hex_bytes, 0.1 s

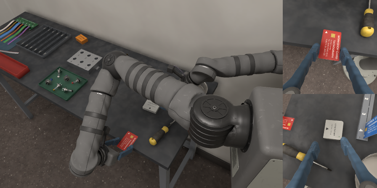R 46 790 624, -56 82 12, 21 1 98, 56. L -143 856 448, 38 72 58, 83 0 -55, 53. Camera 868, -6 76 64, 100 8 0

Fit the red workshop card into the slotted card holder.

8008008008008008008BC8238077FD8008008009CE
